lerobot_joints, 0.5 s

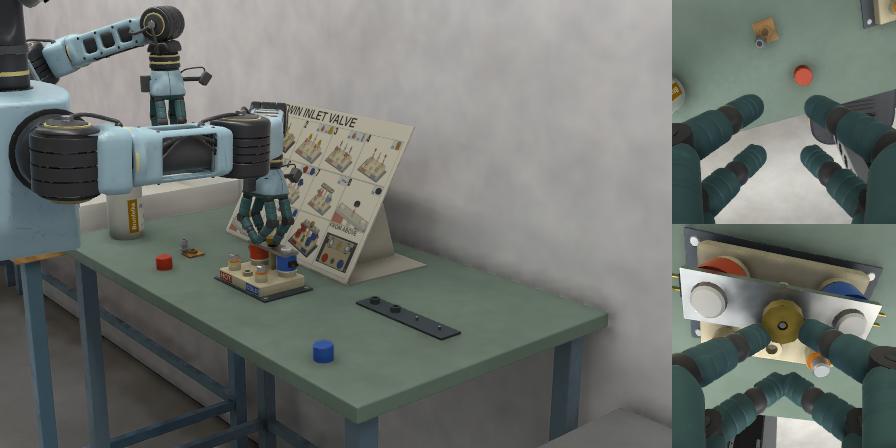R joints 87 -4 -90 57 -89 93 -48, 494 58 868, -9 -3 -100, 33 -94 0, 14, tips 16 -15 130, 19 15 131, -19 5 126, -19 -5 126. L joints 114 69 -90 114 -73 106 -52, 401 284 1034, 0 0 -100, -17 -99 0, 24, tips 19 20 131, 19 -20 131, -19 -19 131, -19 19 131. Torso joints 623. Base. Camera -225 -1439 1354, 49 83 -27, 86 -51 -1
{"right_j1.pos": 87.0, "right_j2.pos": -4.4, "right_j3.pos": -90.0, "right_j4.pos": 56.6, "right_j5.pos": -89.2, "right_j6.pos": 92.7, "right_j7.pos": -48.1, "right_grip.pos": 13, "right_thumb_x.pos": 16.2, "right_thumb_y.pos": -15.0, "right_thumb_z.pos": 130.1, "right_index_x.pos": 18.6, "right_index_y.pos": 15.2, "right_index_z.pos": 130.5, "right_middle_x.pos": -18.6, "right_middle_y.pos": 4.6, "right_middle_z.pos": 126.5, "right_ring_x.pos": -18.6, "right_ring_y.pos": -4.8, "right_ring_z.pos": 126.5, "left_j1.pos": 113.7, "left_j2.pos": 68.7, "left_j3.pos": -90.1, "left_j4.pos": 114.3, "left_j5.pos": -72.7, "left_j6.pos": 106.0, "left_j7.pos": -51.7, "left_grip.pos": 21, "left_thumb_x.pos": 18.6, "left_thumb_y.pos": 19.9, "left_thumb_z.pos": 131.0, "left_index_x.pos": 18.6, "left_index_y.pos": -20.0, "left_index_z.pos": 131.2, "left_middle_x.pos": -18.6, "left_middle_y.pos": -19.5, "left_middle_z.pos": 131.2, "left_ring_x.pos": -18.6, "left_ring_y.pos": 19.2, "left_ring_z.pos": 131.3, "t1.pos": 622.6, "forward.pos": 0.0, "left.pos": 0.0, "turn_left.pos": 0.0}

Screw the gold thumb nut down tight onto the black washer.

{"right_j1.pos": 86.8, "right_j2.pos": -4.6, "right_j3.pos": -89.6, "right_j4.pos": 55.5, "right_j5.pos": -89.0, "right_j6.pos": 91.9, "right_j7.pos": -38.8, "right_grip.pos": 0, "right_thumb_x.pos": 18.1, "right_thumb_y.pos": 7.0, "right_thumb_z.pos": 119.1, "right_index_x.pos": 16.6, "right_index_y.pos": -17.7, "right_index_z.pos": 110.6, "right_middle_x.pos": -18.6, "right_middle_y.pos": -17.3, "right_middle_z.pos": 111.5, "right_ring_x.pos": -18.6, "right_ring_y.pos": 17.2, "right_ring_z.pos": 111.5, "left_j1.pos": 113.6, "left_j2.pos": 68.5, "left_j3.pos": -90.2, "left_j4.pos": 114.0, "left_j5.pos": -72.8, "left_j6.pos": 106.0, "left_j7.pos": -51.9, "left_grip.pos": 21, "left_thumb_x.pos": 18.6, "left_thumb_y.pos": 20.0, "left_thumb_z.pos": 131.8, "left_index_x.pos": 18.6, "left_index_y.pos": -20.0, "left_index_z.pos": 131.2, "left_middle_x.pos": -18.6, "left_middle_y.pos": -19.1, "left_middle_z.pos": 131.4, "left_ring_x.pos": -18.6, "left_ring_y.pos": 19.5, "left_ring_z.pos": 131.3, "t1.pos": 622.6, "forward.pos": 0.3, "left.pos": 0.1, "turn_left.pos": 0.0}
